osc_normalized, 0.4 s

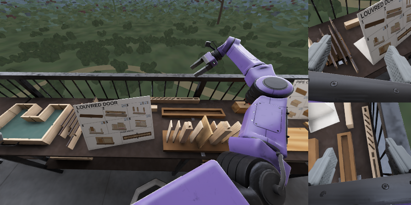R 572 -510 1135, 29 64 -71, 91 -41 0, 85. L 490 396 1178, 52 -69 -49, -84 -53 -15, 94. Base. Camera 124 -32 1482, 62 -27 -73, -40 -92 0

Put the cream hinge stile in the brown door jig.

[0.041, 0.030, -0.250, -0.024, -0.054, 0.000, -0.62, 0.000, 0.000, 0.000, 0.000, 0.000, 0.000, -1.00, 0.000, 0.000, 0.000]
